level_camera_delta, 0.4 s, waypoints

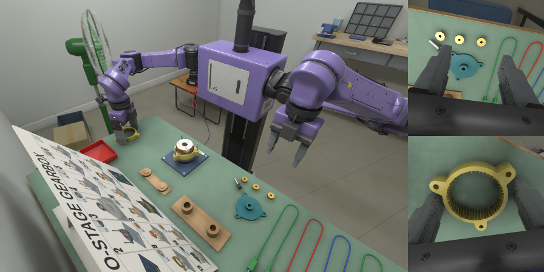R -282 484 584, 0 100 0, 16 0 99, 90. L 218 349 352, 0 100 0, 75 0 -66, 60. Camera 501, 2 64 77, 100 -3 0

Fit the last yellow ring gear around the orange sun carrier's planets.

R500500500500501500471 L500499501
